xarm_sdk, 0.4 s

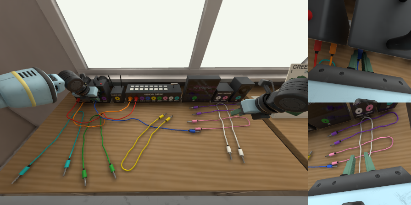R 489 -384 127, 42 1 -91, 1 -100 -1, 27. L 649 358 58, 39 0 -92, 1 -100 0, 13. Base. Head 0 46. Camera 189 0 503, 70 0 -72, 0 -100 0
right.set_servo_cartesian([488.8, -384.4, 126.6, -179.6, -24.9, 0.5])
right.set_gripper_position(210)
left.set_servo_cartesian([649.0, 358.0, 57.9, 180.0, -23.1, 0.4])
left.set_gripper_position(101)
base.move(0.0, 0.0, 0.0)
head.move(0.0, 45.7)

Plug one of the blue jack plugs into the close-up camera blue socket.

right.set_servo_cartesian([489.4, -384.4, 126.1, -179.6, -24.9, 0.5])
left.set_servo_cartesian([648.0, 356.9, 58.7, 180.0, -23.7, 0.4])
left.set_gripper_position(202)
